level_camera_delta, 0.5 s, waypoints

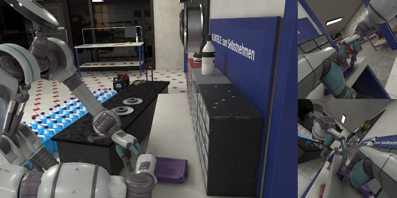R -17 560 779, 19 79 58, 11 -61 79, 3, tips 22 41 154, 24 75 155, 9 54 93. L -76 566 852, 39 85 -34, -62 52 58, 53, tips 21 -8 153, 21 -108 155, 9 -54 93. Camera 1422, -1 31 95, 100 5 0

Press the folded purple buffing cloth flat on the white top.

R500500500500500500501t500500500i500500500m500500500 L490508495498487500500t500500500i500501500m500500500
